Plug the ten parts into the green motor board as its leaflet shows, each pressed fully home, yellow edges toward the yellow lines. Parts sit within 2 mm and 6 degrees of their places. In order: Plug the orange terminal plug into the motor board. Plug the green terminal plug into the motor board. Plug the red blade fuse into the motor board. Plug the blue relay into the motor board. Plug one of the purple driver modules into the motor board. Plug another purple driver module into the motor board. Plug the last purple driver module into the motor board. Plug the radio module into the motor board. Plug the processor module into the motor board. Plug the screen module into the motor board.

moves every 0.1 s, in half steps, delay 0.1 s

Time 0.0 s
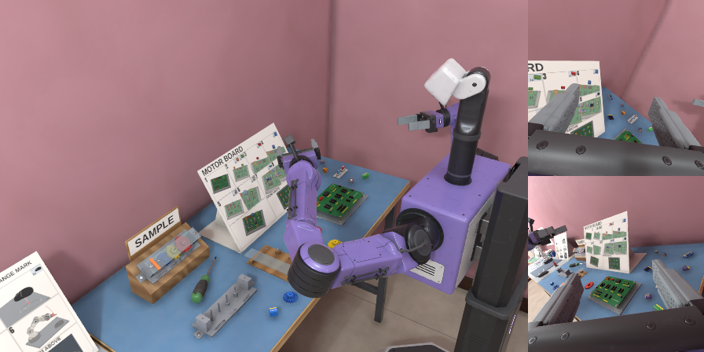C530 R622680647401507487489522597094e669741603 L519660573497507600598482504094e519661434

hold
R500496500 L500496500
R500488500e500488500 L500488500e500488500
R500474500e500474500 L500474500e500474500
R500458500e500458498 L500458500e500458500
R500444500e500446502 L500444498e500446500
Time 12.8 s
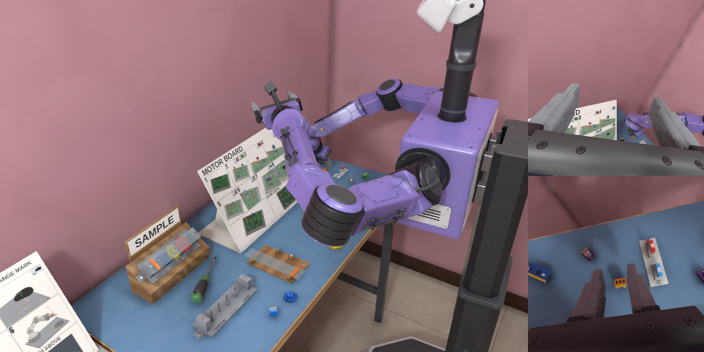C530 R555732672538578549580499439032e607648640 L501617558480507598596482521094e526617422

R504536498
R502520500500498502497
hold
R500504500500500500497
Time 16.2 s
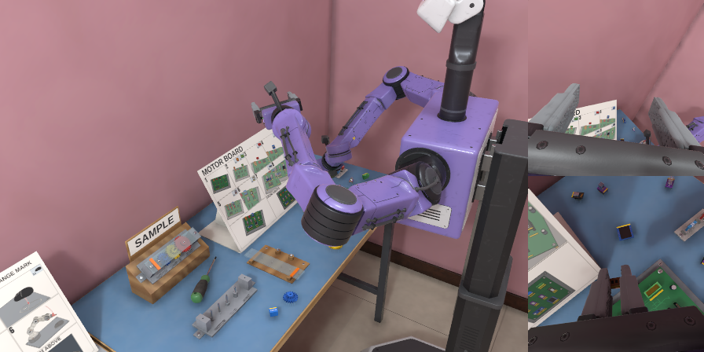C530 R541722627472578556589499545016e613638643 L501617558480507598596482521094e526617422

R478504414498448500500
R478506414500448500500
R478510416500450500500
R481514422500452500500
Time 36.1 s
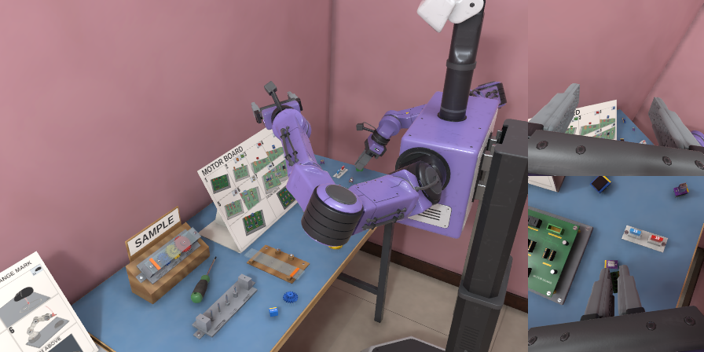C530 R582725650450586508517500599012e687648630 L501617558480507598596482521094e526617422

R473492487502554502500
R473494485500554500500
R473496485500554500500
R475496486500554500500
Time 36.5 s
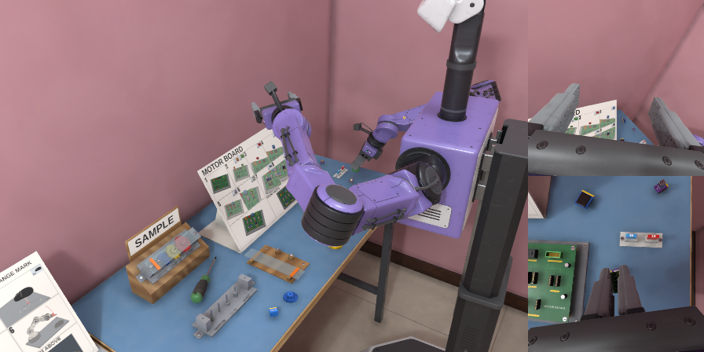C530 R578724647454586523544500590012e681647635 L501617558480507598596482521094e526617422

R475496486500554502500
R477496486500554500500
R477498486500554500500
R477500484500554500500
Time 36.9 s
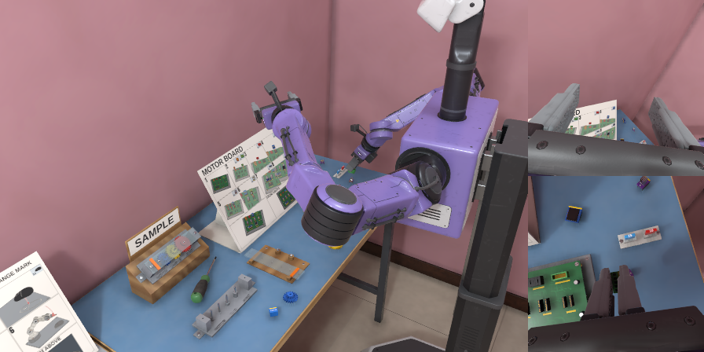C530 R574724645462586535568500574012e664634644 L501617558480507598596482521094e526617422

R475500484500554500500
R474500481500552502500
R476500480500552500500
R476500478500552500500
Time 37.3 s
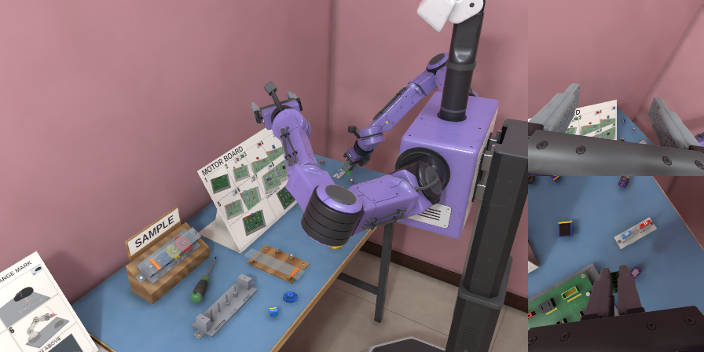C530 R571724643473586545586500551012e645627648 L501617558480507598596482521094e526617422

R476500480500552500500
R476500478500552500500
R478500480500552500500
R478500478500552500500
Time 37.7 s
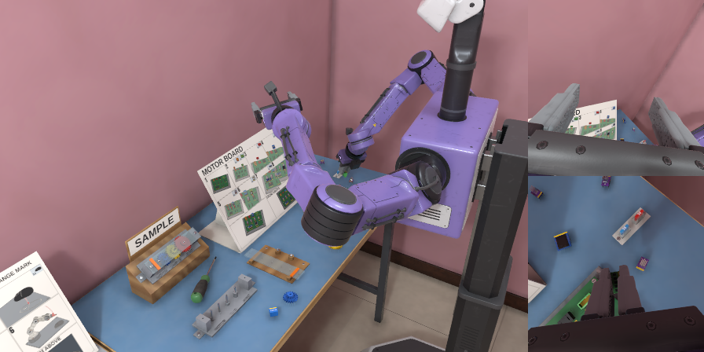C530 R568724641485585550596500529012e633626648 L501617558480507598596482521094e526617422

R480502478500552500500
R480502478500554500500
R478502478500552500500
R478502478500552500500
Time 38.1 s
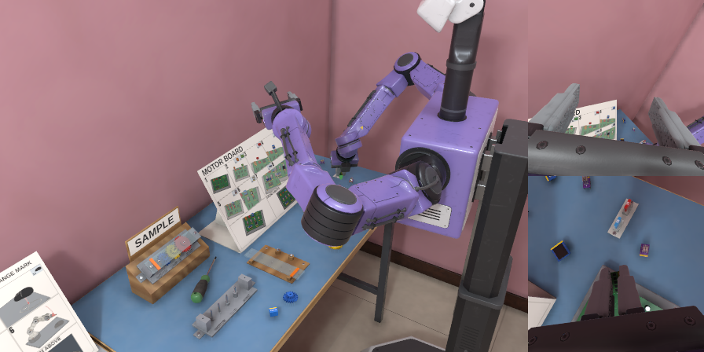C530 R564724637500585552600500501012e621627645 L501617558480507598596482521094e526617422

R478504476498552500500
R478504476498552500500
R478506476500552500500
R478508476500552500500
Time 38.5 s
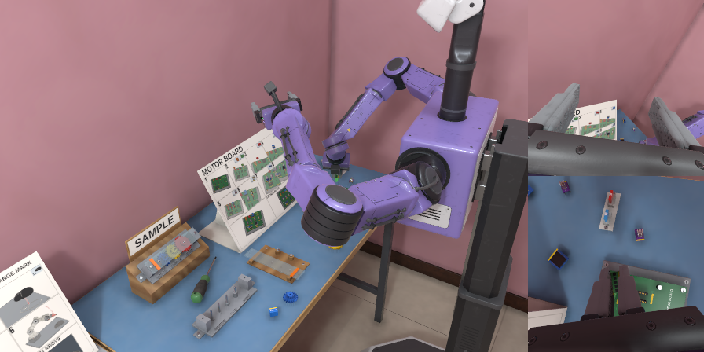C530 R561725634514585550596500473012e612630643 L501617558480507598596482521094e526617422

R480512478500550500500
R486518483500540500500
R491522489500528500500
R497518494
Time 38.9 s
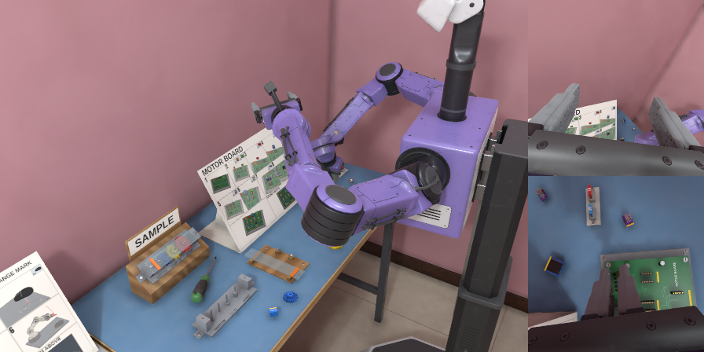C530 R558726631527585544586500448012e605633639 L501617558480507598596482521094e526617422

R498512498500508502500
hold
hold
hold
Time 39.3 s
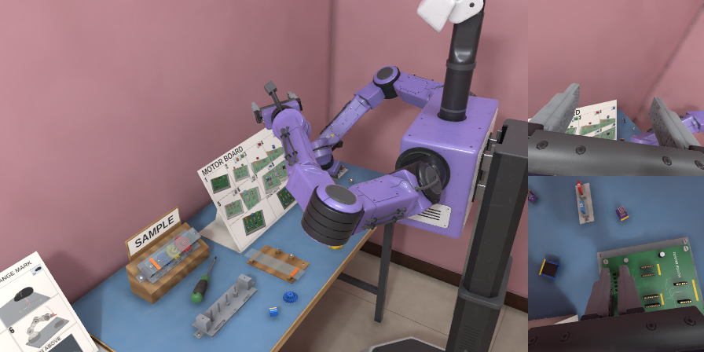C530 R557729630530585542582500442012e603636639 L501617558480507598596482521094e526617422

R502502502
R502504502
R502506502
R500508502
R500512500
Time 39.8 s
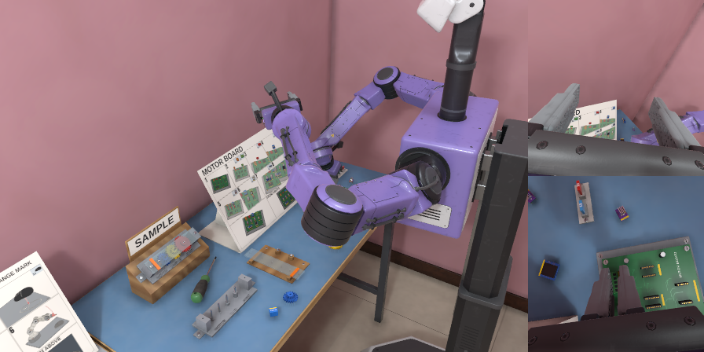C530 R557729630530586542582500442012e603636639 L501617558480507598596482521094e526617422

R500514500
hold
hold
hold
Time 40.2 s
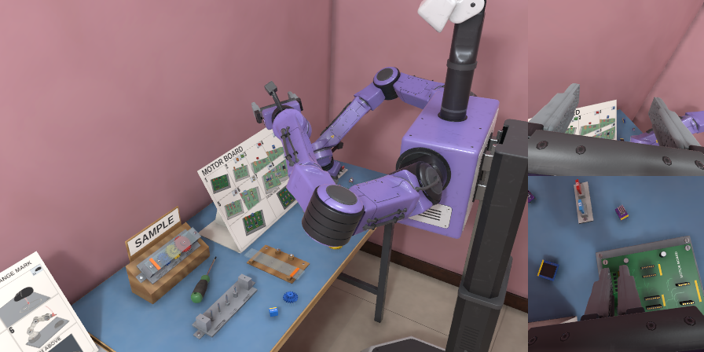C530 R557730630530585543582500442012e603637638 L501617558480507598596483521094e526617422

hold
R500502500
R500494500
R500494502
hold
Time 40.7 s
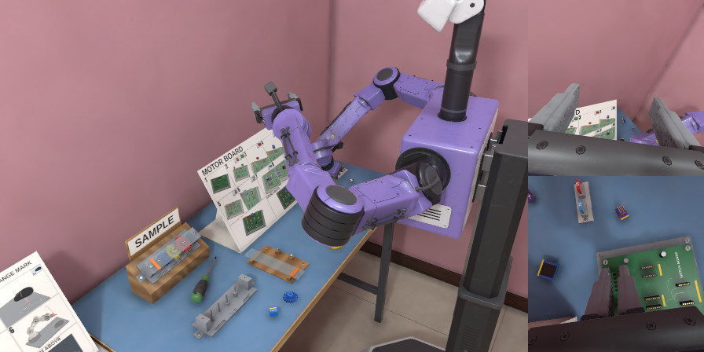C530 R557730630530585542582500442012e603636638 L501617558480507598596482521094e526617422

R498498502
R498504502
R498510502
R498514502
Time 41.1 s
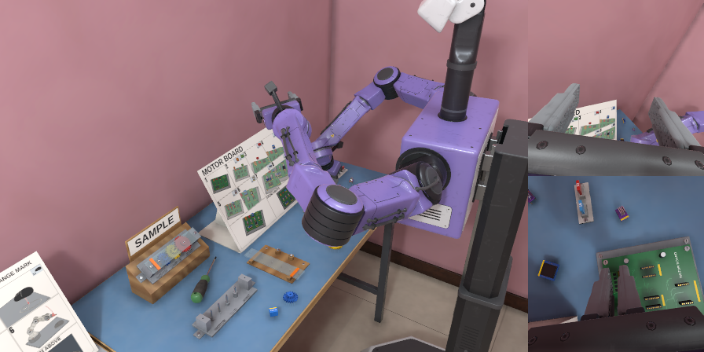C530 R557730630530585542582500442012e603636639 L501617558480507598596483521094e526617422

hold
hold
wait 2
R500502502
R500494502
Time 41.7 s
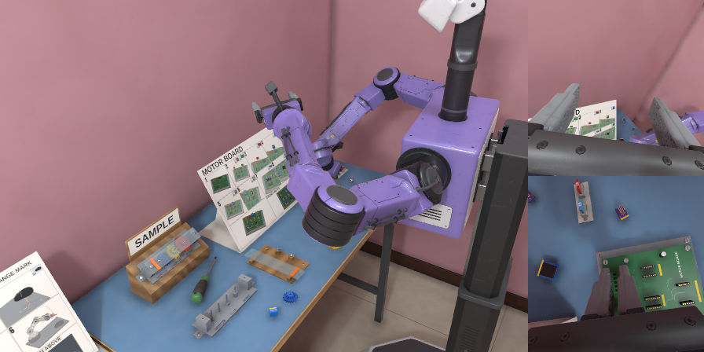C530 R557730630530585543582500442012e603637638 L501617558480507598596483521094e526617422

hold
R498496504
R498500504
R498504502
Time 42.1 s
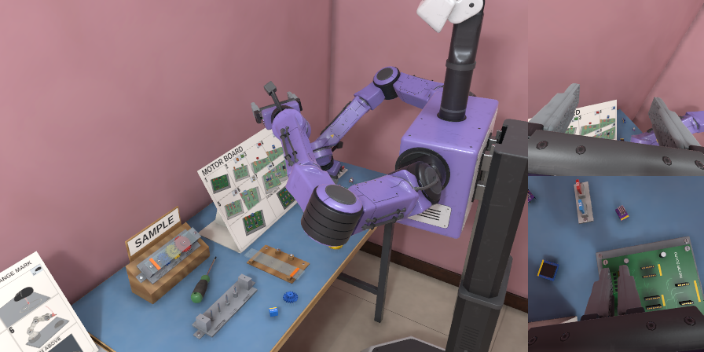C530 R557730630530586542582499442012e603636639 L501617558480507598596482521094e526617422

R498510502
R498514502
hold
hold
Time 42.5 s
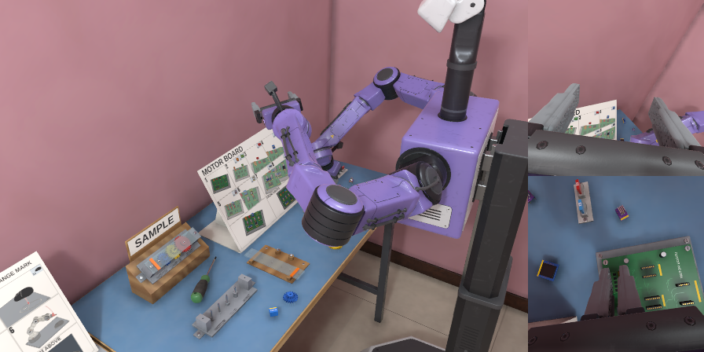C530 R557730630530585542582500442012e603637638 L501617558480507598596483521094e526617422

hold
hold
R498518504
R498526504
hold
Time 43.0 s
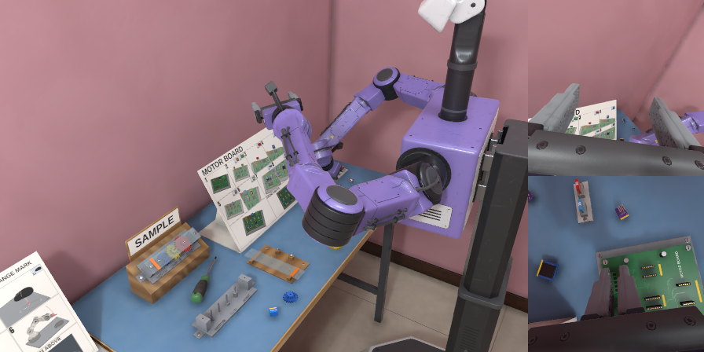C530 R557730630530585543581500442012e603637638 L501617558480507598596483521094e526617422

hold
hold
hold
R498510504
R498504504498500500511
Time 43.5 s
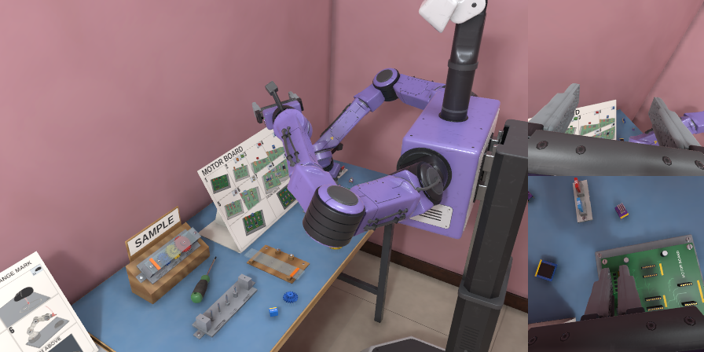C530 R557731630531585543581500442012e602638638 L502616557480507598596483521094e526617422

R498502504
hold
hold
R502494498
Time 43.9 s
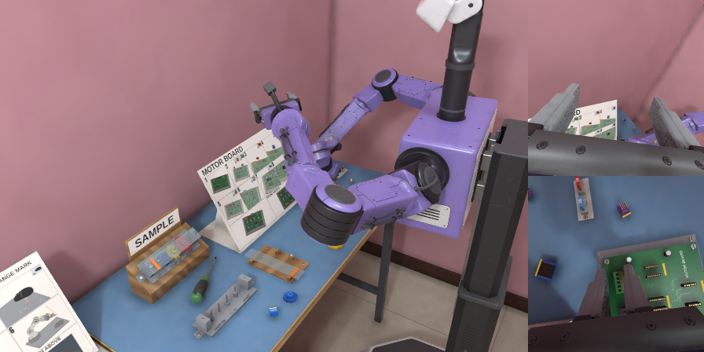C530 R557732631531585542581499442023e602638638 L501617558480507598596482521094e526617422

R502486498
R502476502500498500500
R503468510502486500500
R506466523504474500500
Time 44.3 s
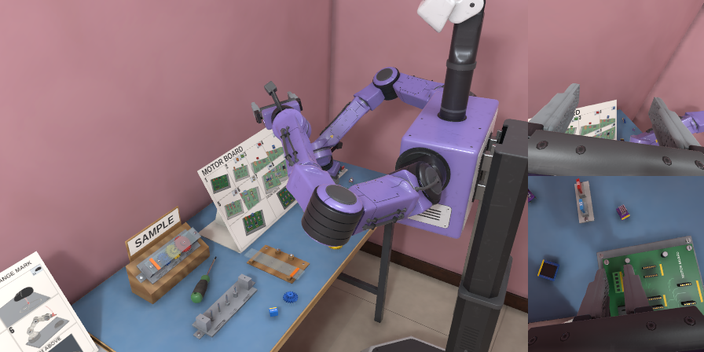C530 R557729631530585542582500442023e603637638 L501617558480507598596482521094e526617422

R511472535504462500500
R514480545506454501504
R515488552506450501500
R517494554506448501500
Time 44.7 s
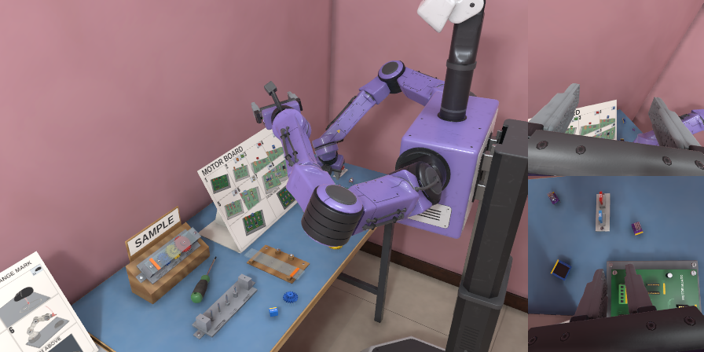C530 R559725636521584549591501460027e607632641 L501617558480507598596482521094e526617422

R517494554506448501500
R517496552506446501505
R517496552506446503500
R515498552506446503505
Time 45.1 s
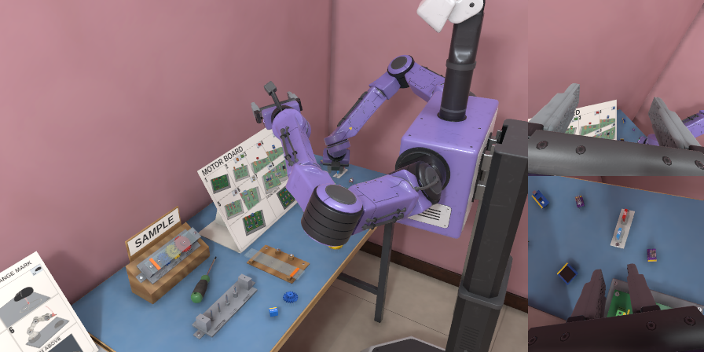C530 R561724645505583556599502487032e616628644 L501617558480507598596482521094e526617422

R515498552506448503500
R515500552506448501500
R515500550506448501500
R517500550506448501500
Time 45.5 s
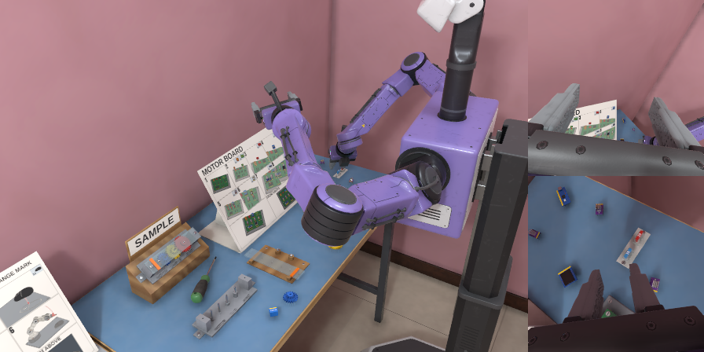C530 R563724653489581557599503516037e628627647 L501617558480507598596482521094e526617422

R518500548506446501500
R518500548506446501500
R518502548506446503500
R518502548506448503500
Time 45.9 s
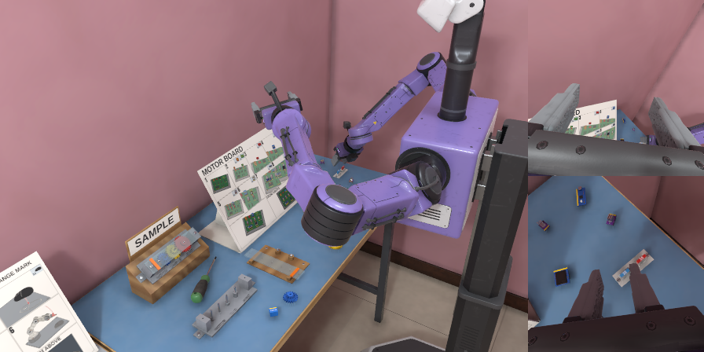C530 R566724660472580554590502543037e643628648 L501617558480507598596482521094e526617422

R518504548506448503500
R516506546506448501500
R516512544506446501500
R514518542506448503500
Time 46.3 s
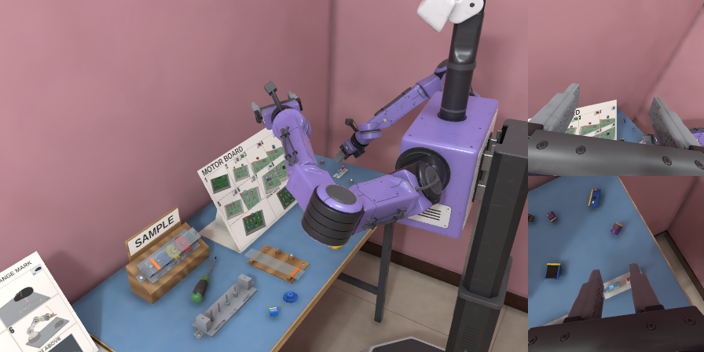C530 R569725668456578545572501569037e661633645 L501617558480507598596482521094e526617422

R511524531506460503500
R508528519504472502500
R503522506
R502514502
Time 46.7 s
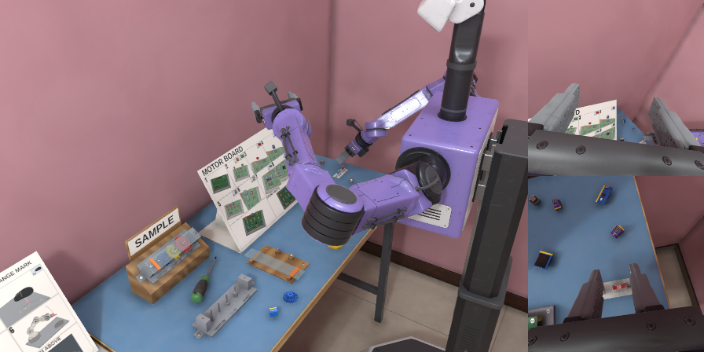C530 R570729672448577538559500581037e666636644 L501617558480507598596482521094e526617422

hold
hold
hold
R500518498500500500497
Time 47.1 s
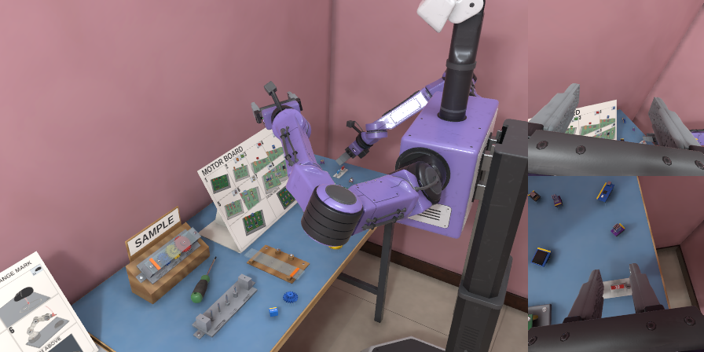C530 R570730672447577537557500582037e665636644 L501617558480507598596482521094e526617422

R500534496
R501540494498498500497
R499532494
R500520496500500500497
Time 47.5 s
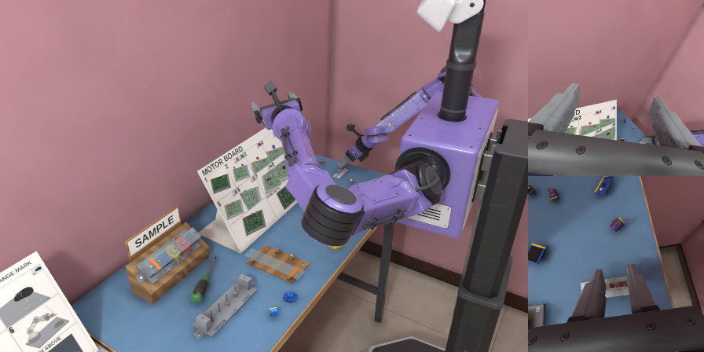C530 R570735672447577536557500582031e661635645 L501617558480507598596482521094e526617422

R500508498500500500500
R500502498500500500497
hold
R500500500500500500497
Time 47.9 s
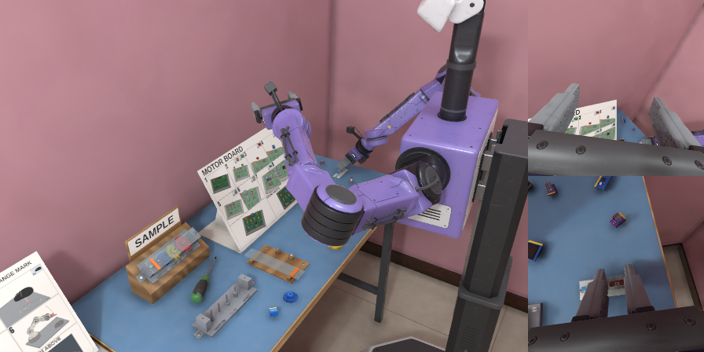C530 R570736671447577536557500582025e660636646 L501617558480507598596482521094e526617422

hold
R500500500500500500497
hold
R500500500500500500497
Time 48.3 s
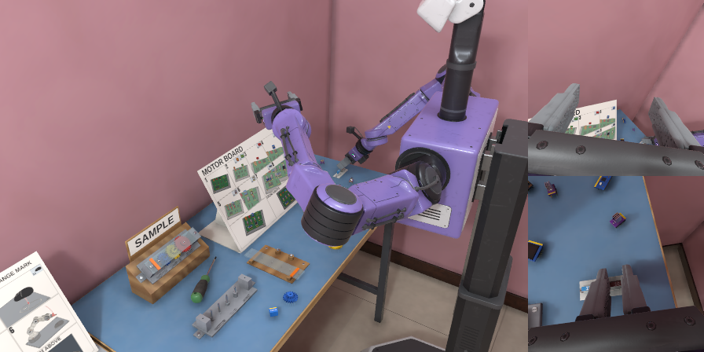C530 R570736671447577536557500582019e660636646 L501617558480507598596482521094e526617422

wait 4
R500478500500500500491
R499454494500500500491
R487430471500500500491
R473422441
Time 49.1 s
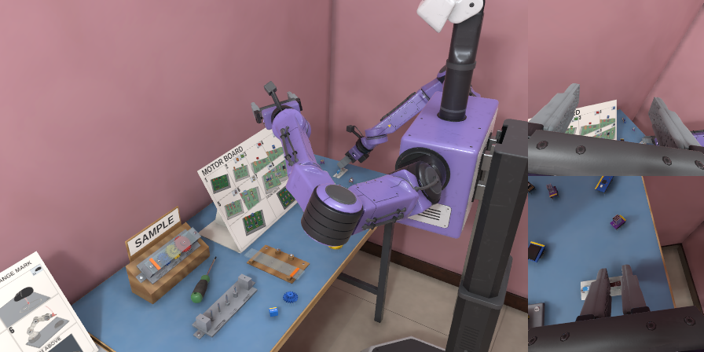C530 R570734672447577536557500582018e662635645 L501617558480507598596482521094e526617422

R458430412
R448446393
R443464382
R439480376
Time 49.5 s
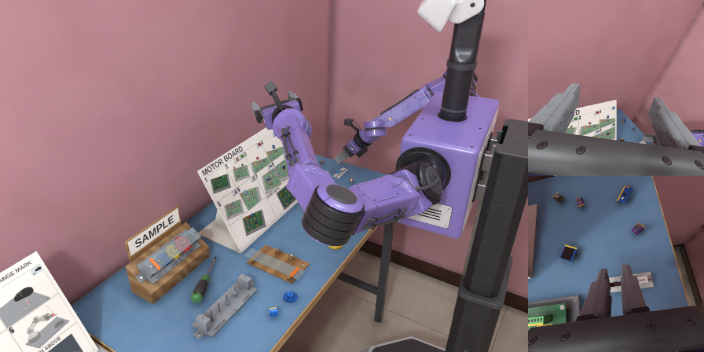C530 R565722661447577536557500582018e664634644 L501617558480507598596483521094e526617422

R438490374500502500500
R438498370
R438502370
R440506370
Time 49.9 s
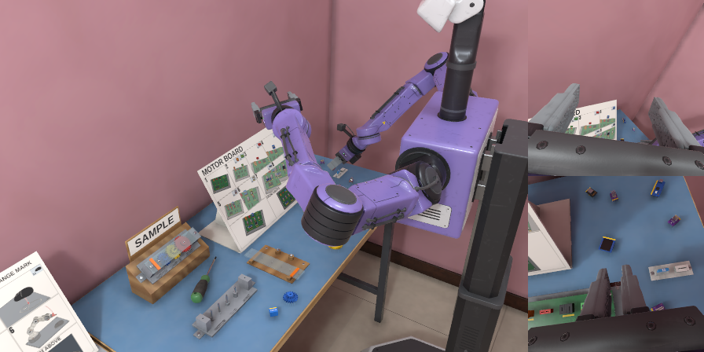C530 R556720642448577537558499582018e646628648 L501617558480507598596482521094e526617422

R441512376
R447518384
R455526403
R465534422
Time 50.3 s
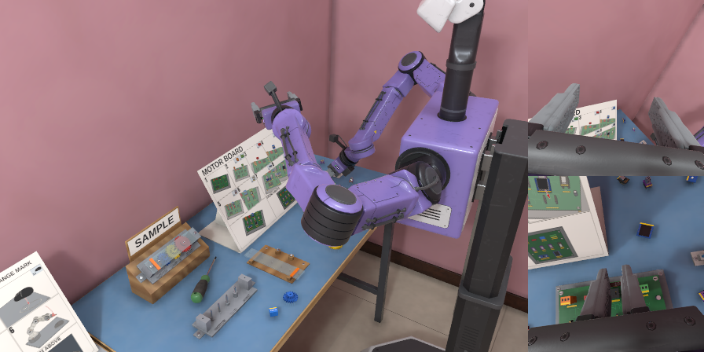C530 R545722621448577538558499582018e619627645 L501617558480507598596482521094e526617422

R477538450
R489536473
R495526489
hold
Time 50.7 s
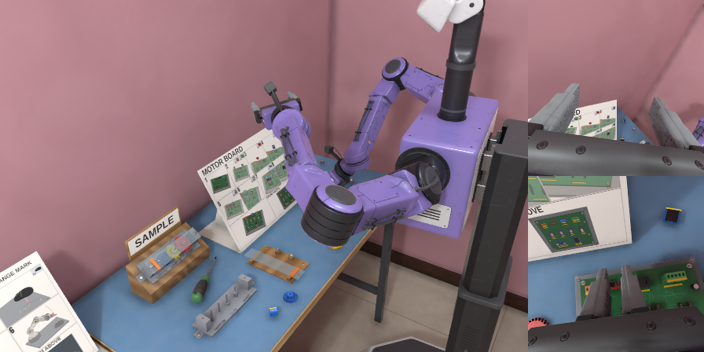C530 R542727613448577537558499582018e611630642 L501617558480507598596482521094e526617422

R500506498498500500500
hold
hold
hold
